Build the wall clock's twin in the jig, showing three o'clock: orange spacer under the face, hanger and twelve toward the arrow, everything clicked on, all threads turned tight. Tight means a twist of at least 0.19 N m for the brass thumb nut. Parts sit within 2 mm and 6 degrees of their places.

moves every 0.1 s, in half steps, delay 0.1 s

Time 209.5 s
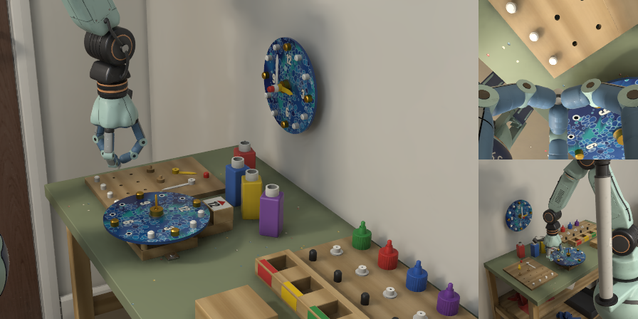C524 R440669615500600501578501437006t500489633i510506633m491505633e406533582

R525492394
R525498394
R528502395
R526506400
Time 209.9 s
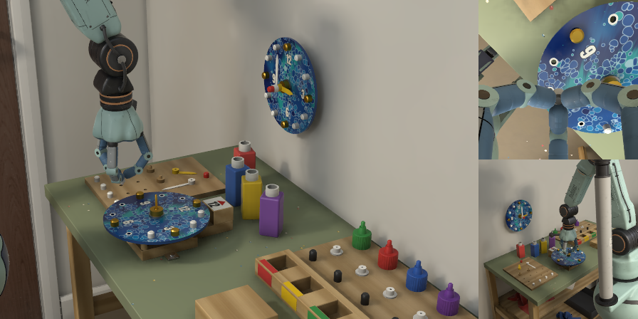C524 R445667592500600501578501437006t500489633i510506633m491505633e405530572

R524510408497500499500
R519518427
R513524449
R508530473
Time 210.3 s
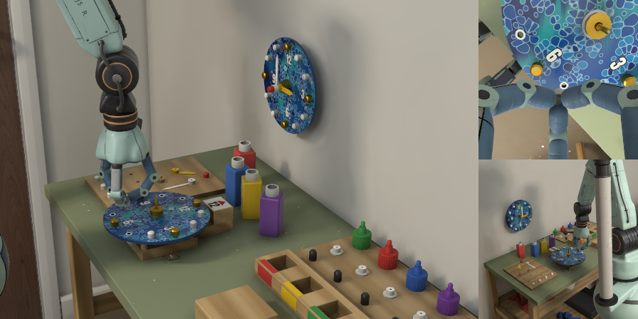C524 R449668574500600501578501437006t500489633i510506633m491505633e408530567

R504530491
R502518499
hold
hold
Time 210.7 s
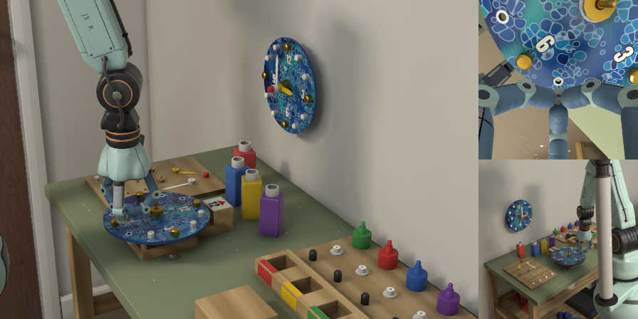C524 R450674569500600500578501437006t500489633i510506633m491505633e414533567

R500508500t500511491i487491489m513492489
R499518498t500517485i479487480m520488480
R499522498m521487480
R499520498t500518485i478486479m521487479
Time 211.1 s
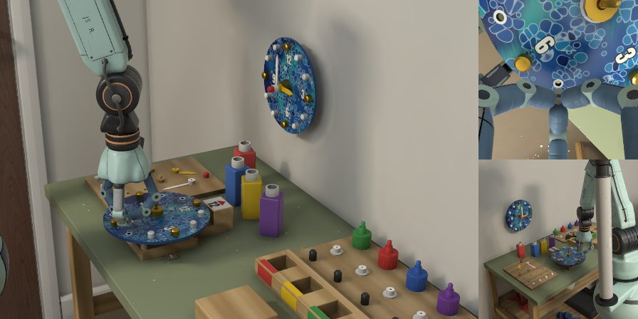C524 R450676569500600500578500437006t500489633i510506633m491505633e416534567

R500514500t500518484i478486478m522487478
R498510501
R500506500t500519483i477486476m523486476
R501504497
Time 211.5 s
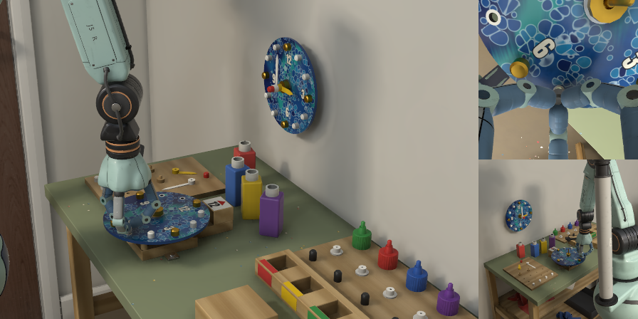C524 R450680569500600500578500437006t500489633i510506633m491505633e419536567

R502502499t500520482i476485475m524486475
R503502501
Rt500521481i475484473m525485473
R502502503
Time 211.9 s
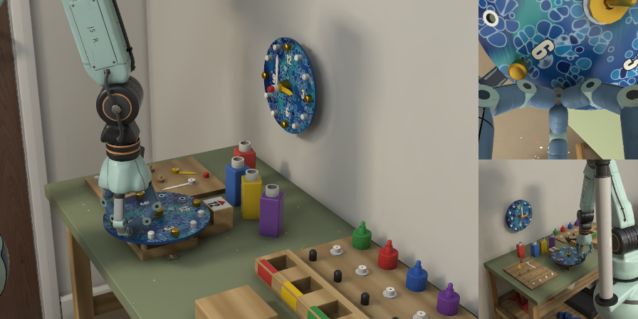C524 R450680569500600500578500437006t500489633i510506633m491505633e420536567

R501504506t500522480i474484472m525485472
R502508508
R504514507t500522479i474483470m526484471
R505522509t500522478i473483469m527484470
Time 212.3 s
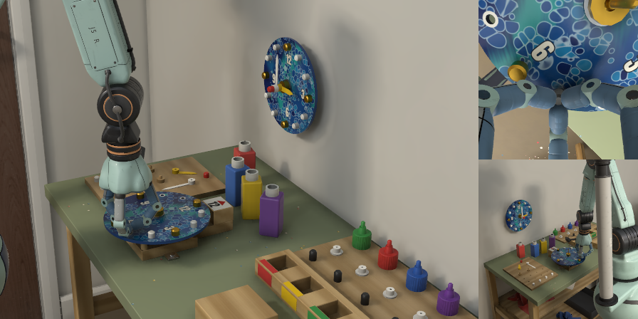C524 R450681569500600500578500437006t500489633i510506633m491506633e420536568

R505532509t500522480i472484468m528484468
R506536506
R507536508
R507532508
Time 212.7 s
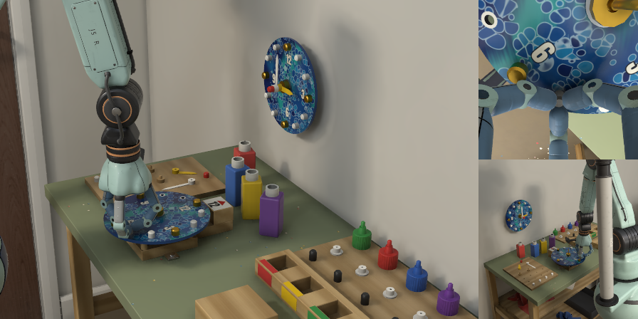C524 R450682569500600500578500437007t500489631i510507631m490506631e421537568

R505516504
R504500502
R501494502t500523481i472482469m529483469
R499492498t500523479i472482467m529483467
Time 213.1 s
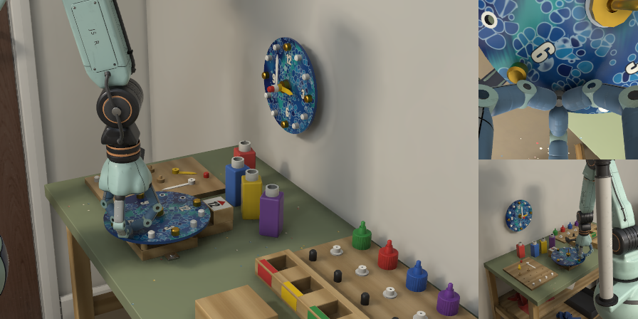C524 R450681569500600500578500437007t500489632i510507632m490506632e420537568

R499492498
hold
hold
hold
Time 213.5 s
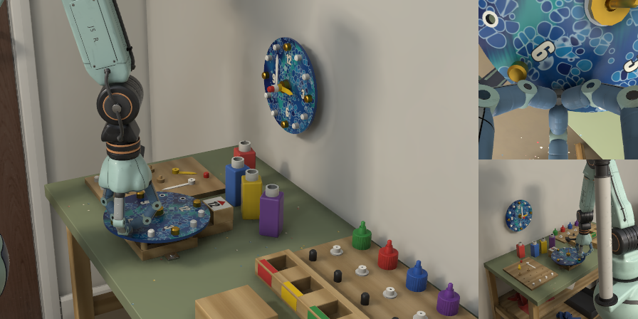C524 R450680569500600500578500437006t500489633i510506633m490506633e419536568

R499502498
R497506499t500519484i476486475m524486475
Rt500507495i490494493m510494493
Rt500499500i501500500m499500500
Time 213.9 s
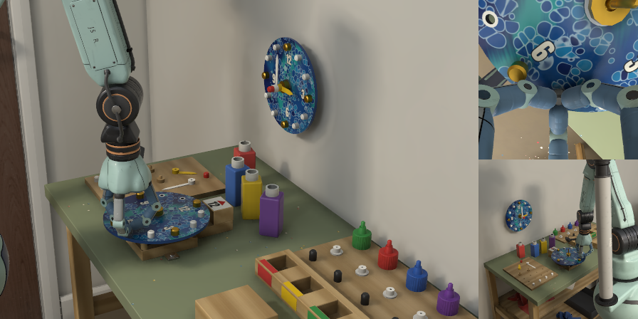C524 R450680569500600500578500437006t500489633i510506633m491506633e420536568

Rt500497500i503502500m497502500
Rt500495500i505503500m495503500
Rt500492500i506503500m493504500
hold
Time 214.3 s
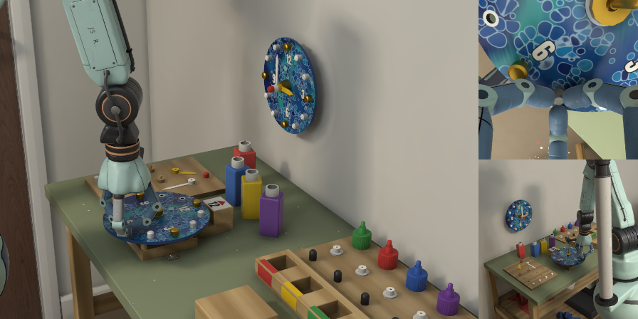C524 R450681569500600500578500437009t500487633i511507633m489506633e420536568

hold
hold
hold
R500498500
R500486500
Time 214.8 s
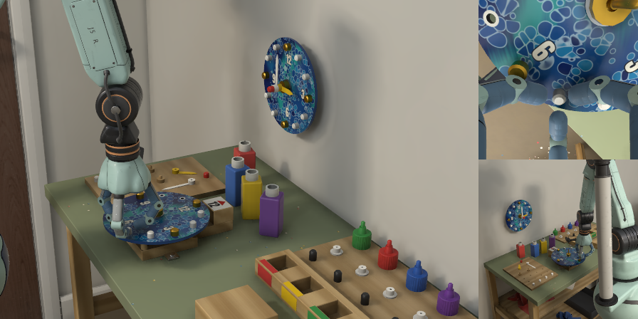C524 R450681569500600500578500437022t500481633i516510633m483510633e420536568

R499474503
R495468519
R489470538
R485476563
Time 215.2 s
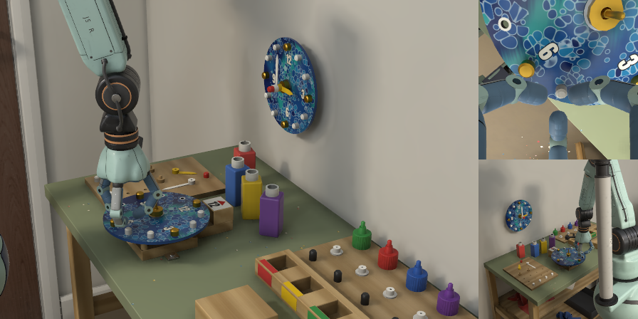C524 R449675572500600500578500437022t500481633i516510633m483510633e415533568

R481482584
R478490595
R476496599
R475504602
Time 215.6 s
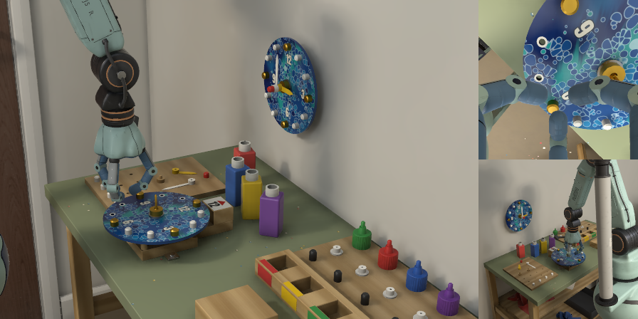C524 R445672590500600499578499437022t500480633i516510633m483510633e409532573

R475512602
R475520597
R479528588
R483538567
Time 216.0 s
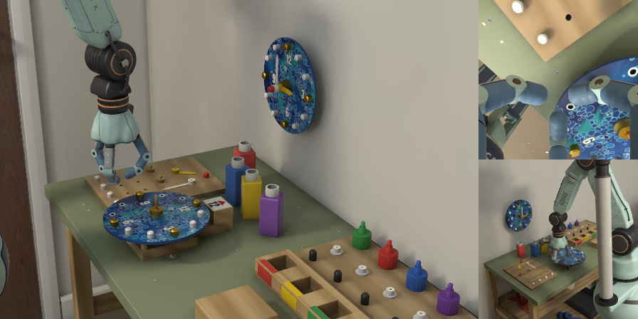C524 R440675611500600499578499437022t500480633i516510633m483510633e409534583

R490544543
R496542521
R498534505
R500518500
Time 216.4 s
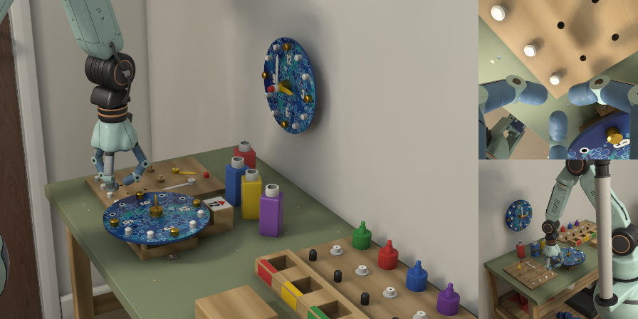C524 R438684619500600499578500437022t500480633i516510633m483510633e414541593

R499506498
hold
hold
R498508501
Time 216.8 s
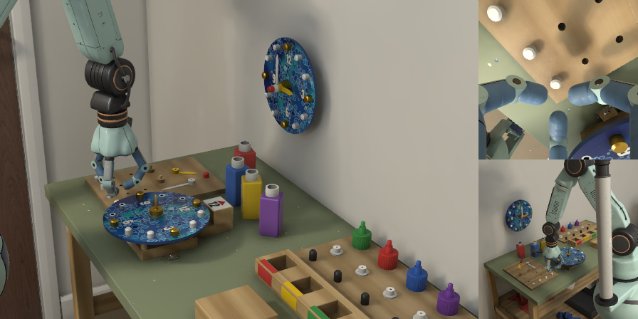C524 R438685619500600500578500437022t500480633i516510633m483510633e415542594

R497518499
R497526499
R497530499
R500526500
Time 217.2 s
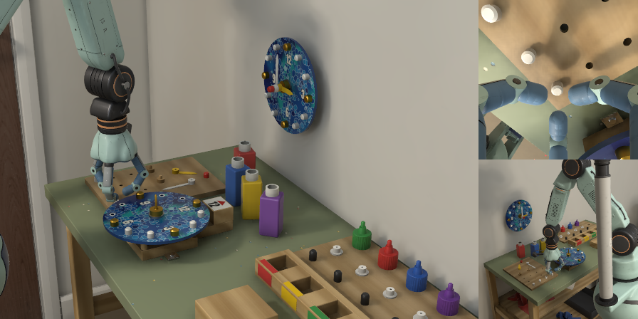C524 R438689619500600500578500437022t500480633i516510633m483510633e417544596

R500520500
hold
hold
hold
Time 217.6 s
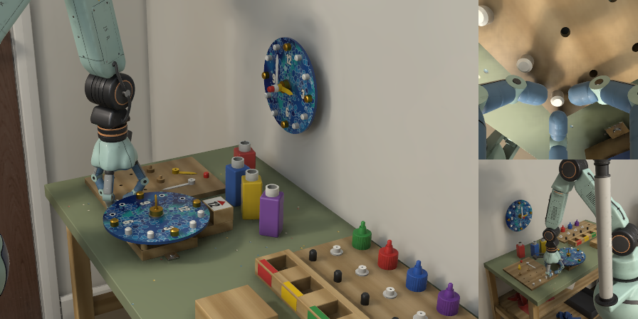C524 R438693619500600500578500437022t500480633i516510633m483510633e420547598

Rt500506500i496497500m504497500
hold
Rt500505500i495497500m505497500
Rt500505500i495497500m505498500
Rt500504500i495497500m505498500
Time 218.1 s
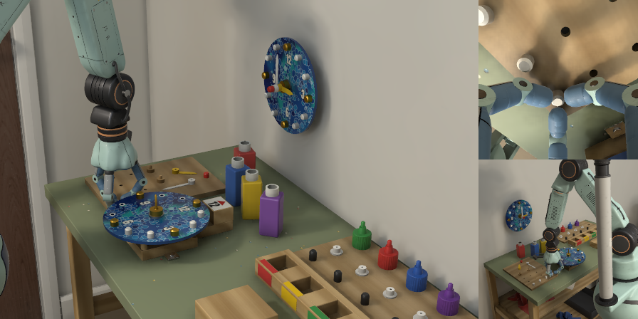C524 R438693619500600500578500437014t500486633i513507633m486508633e420547598

Rt500505500i495497500m505497500
Rt500501499i498499498m502499498
Rt500503496i495497495m505497495
R500498500
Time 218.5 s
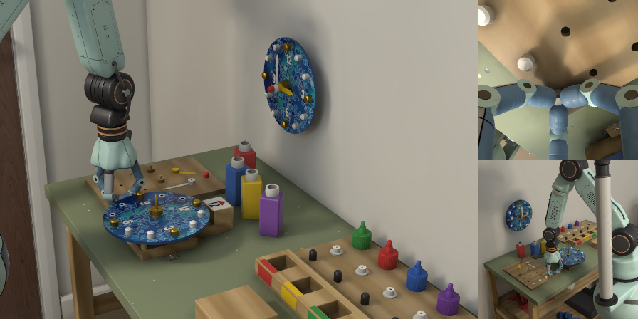C524 R438692619500600500578500437007t500489634i510505634m490506634e419547598

R500486500t500504497
R500468496i494497496m505496496
R501450493t500505497m506496495
R503438477t500506497i493496495m507495495
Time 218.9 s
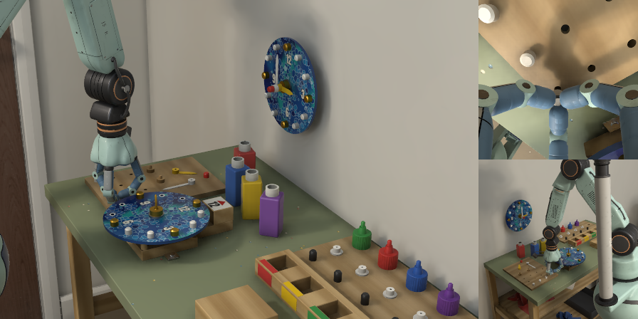C524 R438689619500600500578500437006t500488632i509505633m490506632e418545596

R505430456
R506434434t500506496i492496494m508495494
R507446418t500507495i491495493m509494493
R508464413t500508495i490494493
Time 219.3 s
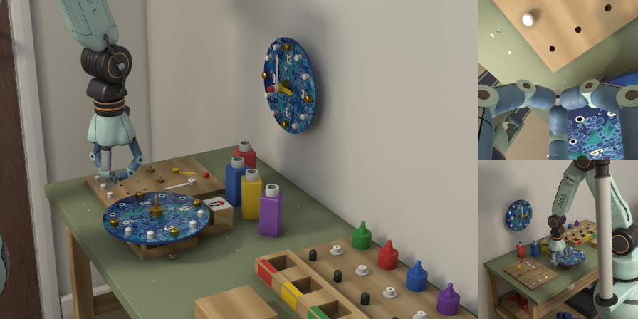C524 R438675610500600500578500437006t500489633i509505633m490506633e409534584

R509480414t500508494i490494492m510493492
R507494427
R505508449
R503520469t500507495i491495493m509494493
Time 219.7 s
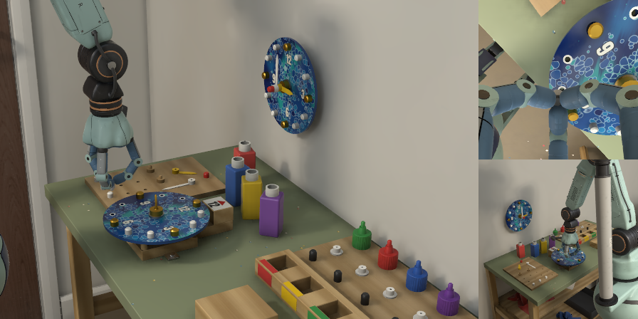C524 R439670592500600501578501437006t500489633i509505633m490506633e404530573

R502526487t500506496i493496495m507495495
R501522497
R500512500
hold
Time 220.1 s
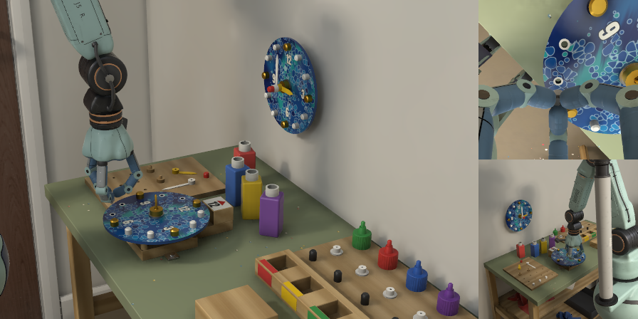C524 R440674588500600500578500437006t500489633i509505633m490506633e408532574

hold
R501508497t500508495i491494493m510494493
R501516497t500513490i484490486m516490486
R501520497t500514489i483490484m517489484
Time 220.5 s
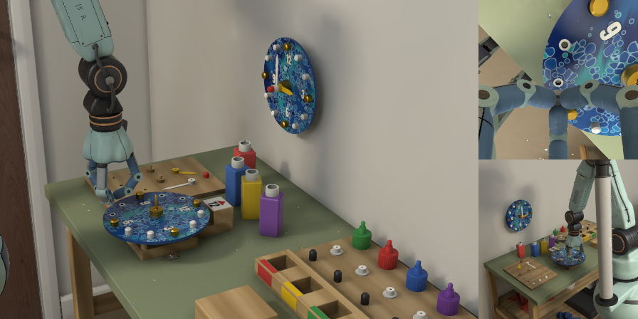C524 R440675588500600500578500437006t500489633i509505633m490506633e409532574

R501520497i482489484m518489484
R500516500t500515488i482489483m518488483
R499510503
R499504503t500516487i481488482m519488482
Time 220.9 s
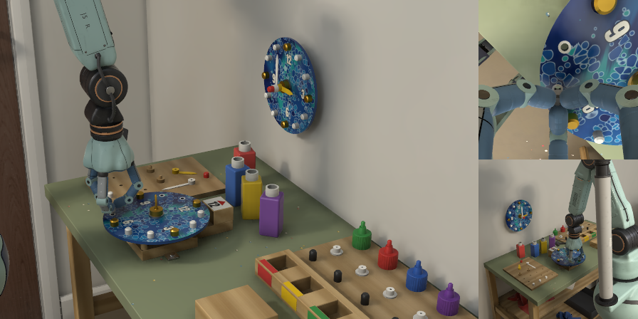C524 R440679588500600500578500437006t500489633i509505633m490506633e414534576

R499502498i480488481m520488481
R498504497
R501504497t500517486i479488480m521487480
Rt500518485i479487479m521487479
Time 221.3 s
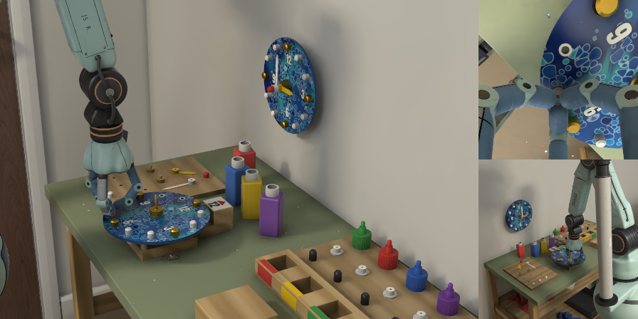C524 R440680588500600500578500437006t500489633i509505633m490506633e414535577

R503502501i478487478m522486478
R505504502
R509506500
R509514500t500519483i477486476m523486476
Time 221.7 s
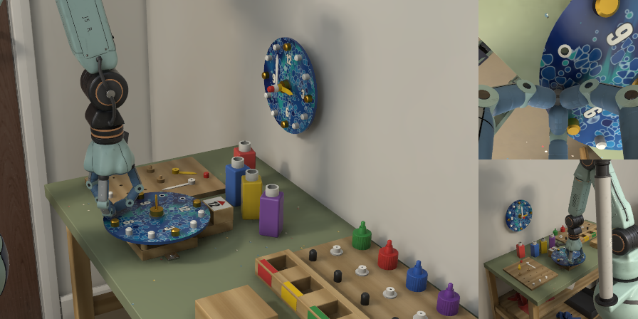C524 R440681588500600500578500437006t500489633i509505633m490506633e415535577

R509522500t500520483i476486475m524485475
R509530500i475486474m525486474
R507536501i475486474m525486474
R508534502m526486474
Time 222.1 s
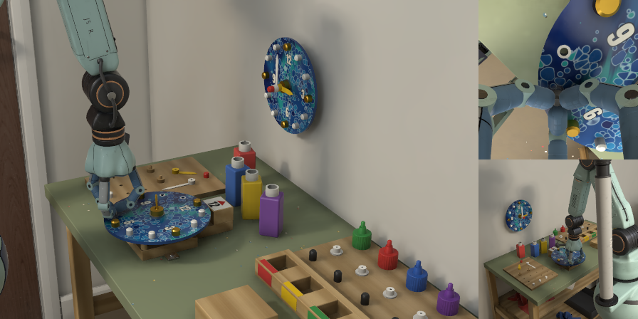C524 R441681587500600500578500437007t500488631i510505631m490505631e416536577

R508530502t500522485i474486475
R505514502
R503500501t500523484i473486474m527485474
R501494502t500523483i473485472m527485472
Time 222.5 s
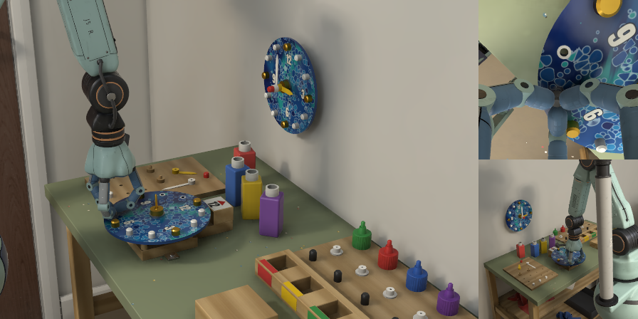C524 R441681587500600500578500437007t500487631i509505631m490505631e416536577

R498492501t500523480i473485469m528484469
R497492499t500523479i472484466m528484467
Rt500520482i475485471m526485472
Rt500518485i477487476m523486477
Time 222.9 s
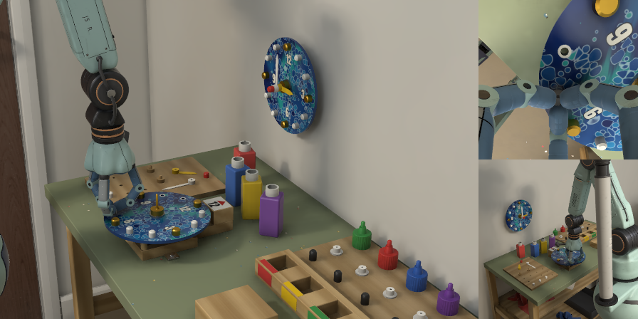C524 R440680588500600500578500437006t500489633i509505633m490506633e414535576

Rt500520483i475486472m525485473
Rt500523479i472484466m528483467
R498502501t500523478i471483464m529483465
R497506502t500519484i476486474m524486475
Rt500507495i490494493m510494493
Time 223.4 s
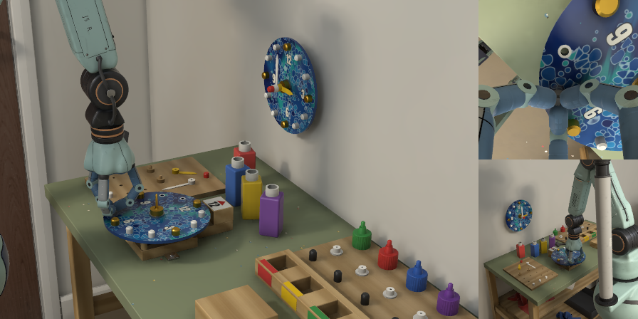C524 R440680588500600500578500437006t500489633i509505633m490506633e415535577

Rt500499500i501500500m499500500
Rt500496500i503502500m497502500
Rt500494500i505503500m495503500
Rt500493500i507504500m494504500
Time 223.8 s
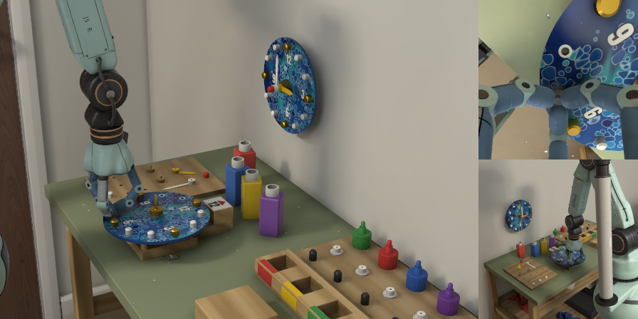C524 R440681588500600500578500437008t500488633i510506633m489506633e415535577

hold
Rm498501500
Rm499500500
hold
R500498500
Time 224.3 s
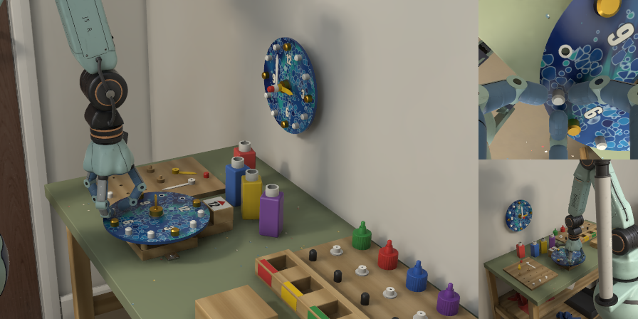C524 R440681588500600500578500437022t500481633i517510633m484509633e415535577

R500486500
R499474503
R495470519
R491474542
